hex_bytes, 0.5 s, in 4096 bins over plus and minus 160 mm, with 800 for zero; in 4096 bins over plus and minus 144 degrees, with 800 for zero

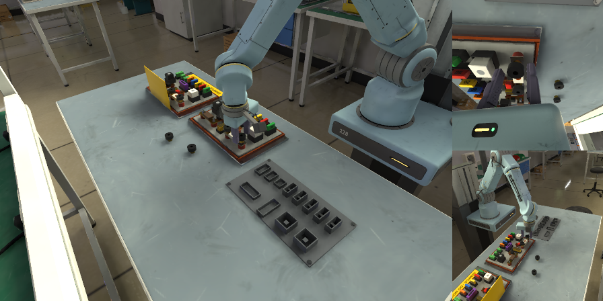R 2 466 596, 1 100 1, -64 1 -77, 41. Base. Camera 533, -4 65 76, 100 6 0

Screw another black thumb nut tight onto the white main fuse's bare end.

8D87828018017FE4816FC800800800
